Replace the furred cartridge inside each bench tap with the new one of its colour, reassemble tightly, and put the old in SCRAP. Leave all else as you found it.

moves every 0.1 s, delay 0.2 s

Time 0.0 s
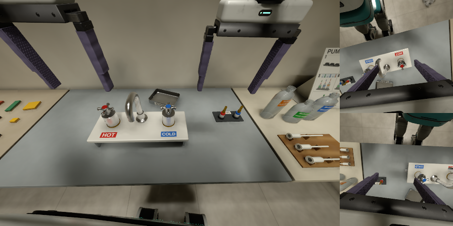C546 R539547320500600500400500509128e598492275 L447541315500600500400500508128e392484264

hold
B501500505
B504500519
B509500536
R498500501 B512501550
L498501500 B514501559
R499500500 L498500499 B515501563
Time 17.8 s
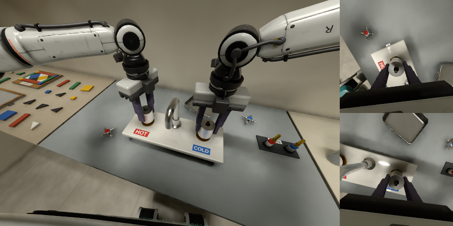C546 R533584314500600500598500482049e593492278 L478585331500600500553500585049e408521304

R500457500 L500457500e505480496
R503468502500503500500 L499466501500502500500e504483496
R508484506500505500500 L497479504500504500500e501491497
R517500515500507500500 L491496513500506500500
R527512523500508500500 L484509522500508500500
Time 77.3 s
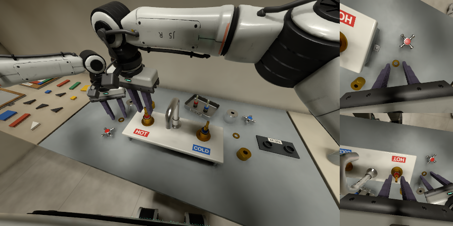C546 R478577331505599513406500535030e545512297 L439606348500600500403500475045e389527293

R509487514499510501500
R518494523499510501500
R530501528499510501500
R539505527499510500500
R544508522499510501500
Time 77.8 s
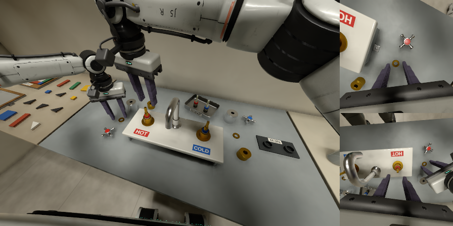C546 R484570338506599510415500552045e547511297 L439606348500600500403500475045e389527293

R546509517499510501500
R548510512499510501500e537501502
R549511508499510501500
R549511505499510501500
R549512502498510500500
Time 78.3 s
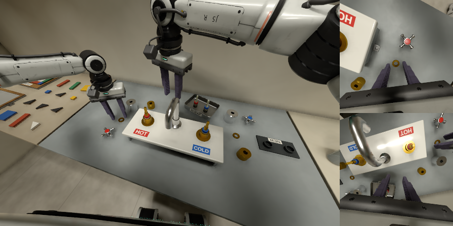C546 R509575348506600507427499568045e567513298 L439606348500600500403500475045e389527293

R548513499498510500500
R548514496499510501500
R548514494499510501500
R548514491499510501500
R546515487499510501500
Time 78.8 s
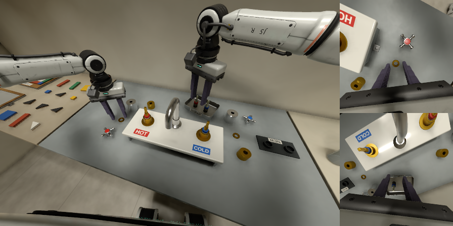C546 R534581348505600504440500580045e586516295 L439606348500600500403500475045e389527293

R545515484499510501500
R544516481499510501500e536505476
R542517478499510501500
R537519474499510501500
R533521470498510501500
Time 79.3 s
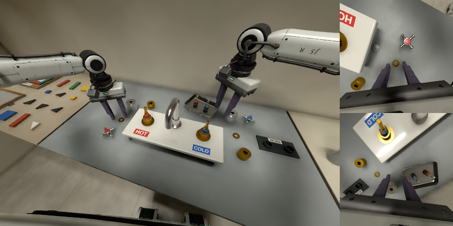C546 R559590340503600502456499590045e608520283 L439606348500600500403500475045e389527293

R524523470499509501500
R514524474499509501500
R506521484499507501500
R501516495
R500509499
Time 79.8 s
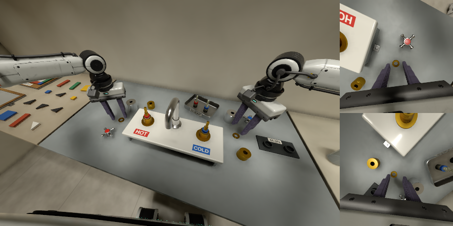C546 R575602325501600500474500597045e623527269 L439607348500600500403500475045e389527293

R500503500
hold
hold
R500504501 L500505500
R500509500 L501510500
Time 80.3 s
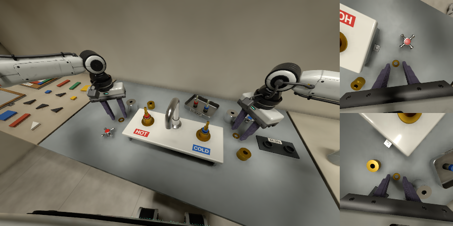C546 R575607324500600500476500597045e624529268 L439607348500600500403500475045e389527293

R500511500 L501511500
R500510500 L500510500
R500506500 L499507500
R499502500
hold
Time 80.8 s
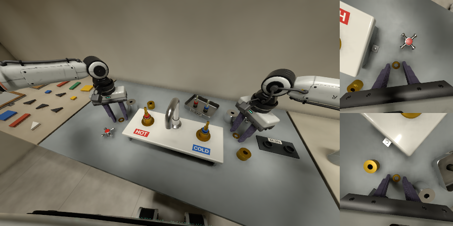C546 R575611324500600500476500597045e624530268 L439612348500600500403500475045e389529293

R500500500500500500469 L500500500500500500469
hold
hold
hold
hold
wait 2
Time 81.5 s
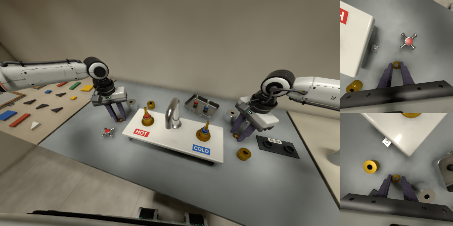C546 R575611324500600500476500597028e624531268 L439612348500600500403500475027e389529293

hold
R500493500500498500500 L500493500
R499485500500496500500 L501484500
R494473498500491500500e499487499 L506472498
R488463497500487500500e496484502 L511463495500501500500
R479460495500486500500e493482505 L520460492
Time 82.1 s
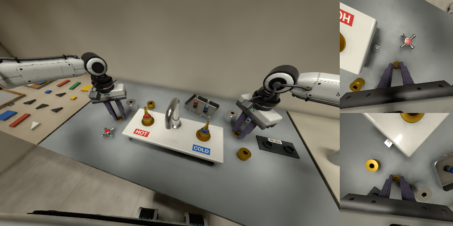C546 R574605323500600500469500595027e624528268 L440605347500600500403500475027e389527293

R471462493499486500500 L527462489499501500500
R467465493499486500500 L531464487499502500500e515480507
R464467492500486500500 L534466486
R462469491500486500500 L535468485500501500500
R462471491500486501500 L536470485500501500500
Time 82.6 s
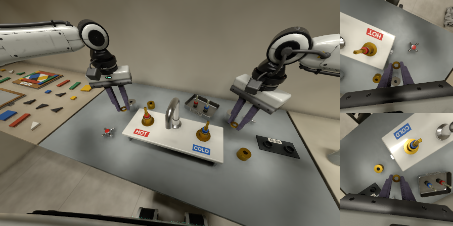C546 R560586320500600500447500585027e619520272 L453585342500600500403500477027e393519294

R461472492499486501500 L536473486500502500500
R462475492499486500500 L534476487
R468481493500486500500 L526482489e518487504
R476488494500486501500e484491507 L519489492499501499500e513490502
R484495496500486501500 L514497495
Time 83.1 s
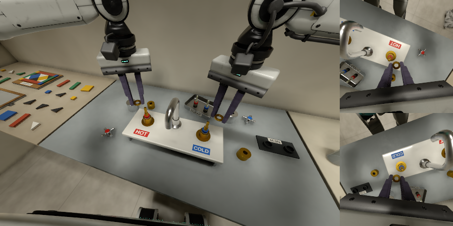C546 R539570316501600500426501567027e606511281 L472570334499600500402499479027e405510299

R489502498500487501500 L509503497500501500500
R495508499500492500500 L504508498
R499510500 L501509499
L500506500
R500502500
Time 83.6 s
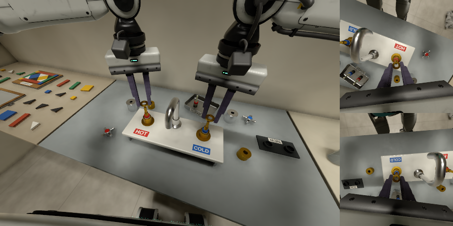C546 R533570314500600500413500550027e601509284 L478570332500600500402500481027e410508300

hold
hold
R500506500 L500507500
R500512499 L500514500
R500518499 L500519500
R500521500 L499521500
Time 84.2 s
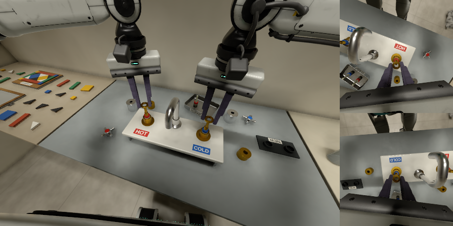C546 R532573314500600500413500550027e601511285 L478574332500600500402500481027e409510301

R500521500 L500520500
R500517500 L500516501
R500509500 L500509500
hold
R500500500
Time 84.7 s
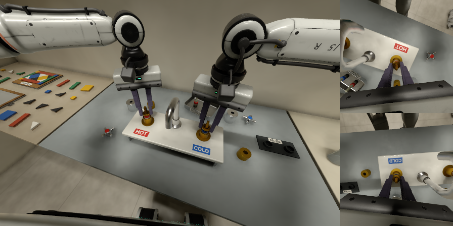C546 R532583314500600500413500550027e602516286 L477583332500600500402500481026e409514302

hold
R500500500500500500518 L500502500500501500519
hold
hold
hold
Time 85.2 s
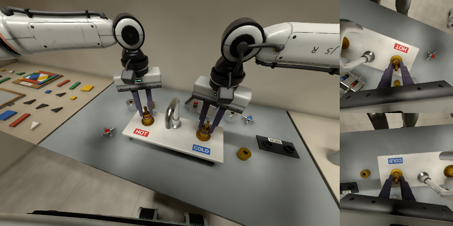C546 R532583314500600500413500550027e602516286 L478583332500600500402500481026e408514302

hold
R500500500
R500499500500499500500 L500498500500498500500
R500495500500494500500 L500494500500492500500
R500489500500490500500 L500488500500486500500e500490497
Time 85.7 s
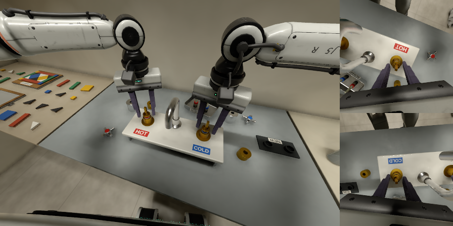C546 R532583314500600500413500550045e602516286 L477584332500600500402500481045e408514302

R500479500500488500500 L500480500500483500500e501486495
R500471500500487500512e498487496 L500473500500482500512
R502472499500487500500 L500475501500482500500
R505478498500488500500 L500481503500482500500
R515489496500488500500 L499492511500483500500
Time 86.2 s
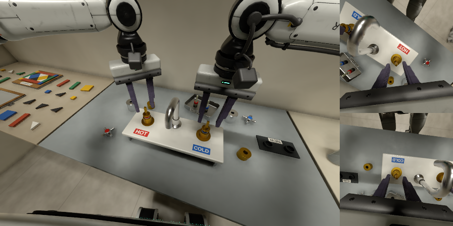C546 R532573314500600500405500531045e602512285 L477574332500600500411500454045e409509301

R525499493500487500500 L499501521500483500500
R533509490500487500500 L498510530500482500500
R537514488499488500500 L498515536500482500500
R538518488499488500500e529514475 L498518538500483500500
R537520488500487499500 L497520538501483500500
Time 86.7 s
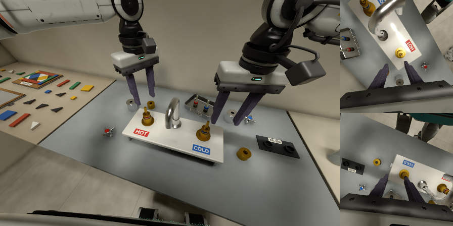C546 R547572309499600500400499505057e614516276 L477574345500600499435499424057e415509303

R536522488500487499500 L497522538501482500500e518511509
R534525489500488500500 L497523537501482500500
R531528491500488500500 L498526535501483500500
R527531492500488499500 L499529531501483500500
R519534494500488499500 L499530522501483500500
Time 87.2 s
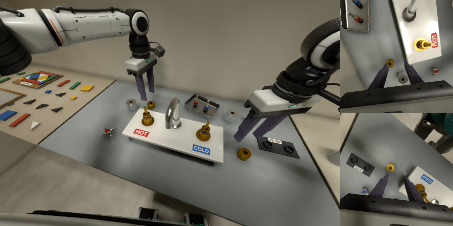C546 R565584303499600500402499483057e626524263 L475585363500600499461499408057e423515308

R510533496500488500500 L499529512501484500500
R503524498500491500500 L499523505501488500500
R500514500 L500515502501494500500
R500507500500499500500
L500501500
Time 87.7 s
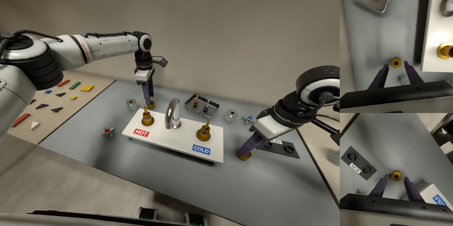C546 R572599301500600500407500463057e631532255 L475600372500600499488499401057e431525311

hold
hold
R500509500 L500510500
R500519500 L500519500e501506501
R500523500 L500523500
R500520500 L500521500
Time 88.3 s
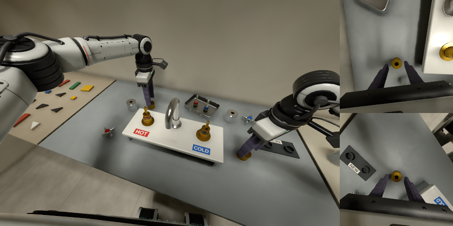C546 R572603301500600500407500463057e631534255 L475603372500600500489500401057e431527312

R500512500e499499501 L500513499
Re499496501
hold
R500500500500500500469 L500499501500500500470
hold
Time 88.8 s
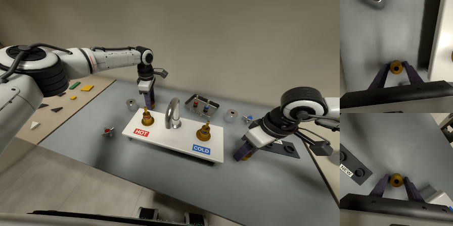C546 R572610301500600500407500463057e631534255 L475610371500600500488500401057e431530312

hold
hold
hold
hold
hold
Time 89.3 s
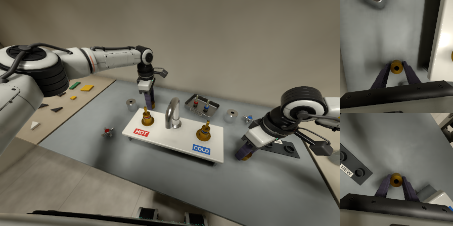C546 R572610301500600500407500463040e631534255 L475610372500600500488500401040e431530312

hold
R500493500500498500500 L500493500500499500500
R499484500500496500500 L500485498
R494472502500494500500 L500472494500498500500
R487462504500491500500 L500462488500497500500e489476495
R479459506500489500500 L501458479500496500500e484470492
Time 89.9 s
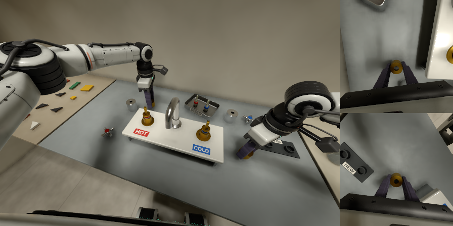C546 R571603301500600500409500458040e631532256 L475603370500600500490500400040e429526311

R472461508500489500500 L502460470500496500500e481471490
R467463511500489500500 L503464466499497500500e480476488
R465465512500489500500 L503466463499497500500e482477487
R463468511500489500500 L503467462499497500500e483477486
R462470511500489500500 L503468460499497500500
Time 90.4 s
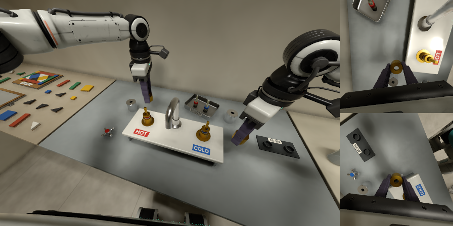C546 R557584306500600500419500441040e624524267 L476584357500600501496501400040e421514307

R461472513500489500500 L503471460499497500500
R463475512500489500500 L503476461499497500500
R470484509501490501500 L502484469499497500500
R479495506501490501500 L502494478499497500500
R489510504500493500500 L502509489499497500500
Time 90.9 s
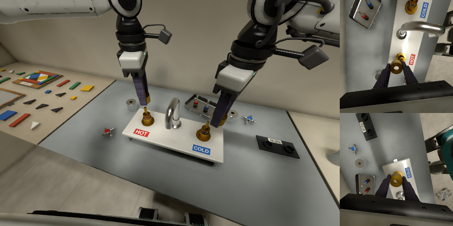C546 R537568312500600500434500425040e606515283 L477569335500600501502501400040e412503299

R497521502500496500500 L501521497e499505502
R500524501 L500525501e499507503
R501521500 L500521500e499508504
R500516500 L500515500e499506503
R500511499 L500511500e499504502
